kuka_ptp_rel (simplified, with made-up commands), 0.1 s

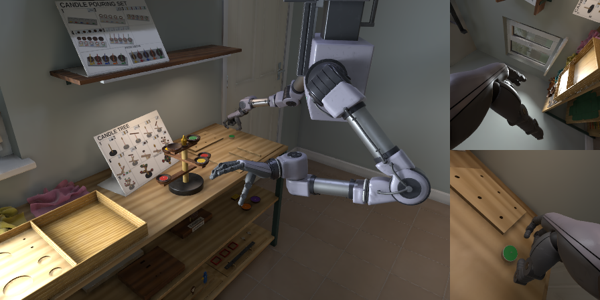R joints 8 45 55 52 -35 -8, 438 -690 63, 2 -1 -100, 94 -34 3, 29, tips 15 16 108, 24 76 110, 5 43 74, -11 40 66, -27 38 59. L joints -51 28 135 -74 -40 68, 314 364 309, 59 53 -61, -77 13 -62, 96, tips 15 12 123, 26 -105 124, 5 -106 125, -16 -106 122, -40 -102 103. Torso joints 561. Base. Camera 197 1193 851, 14 -89 -44, -99 -16 1

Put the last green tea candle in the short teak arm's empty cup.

R: PTP_REL {A1 2.41, A2 -1.39, A3 -3.95, A4 0.82, A5 1.05, A6 -3.54}
R: GRIP(28.7)
L: PTP_REL {A1 0.11, A2 -0.18, A3 -0.02, A4 0.03, A5 0.13, A6 -0.15}
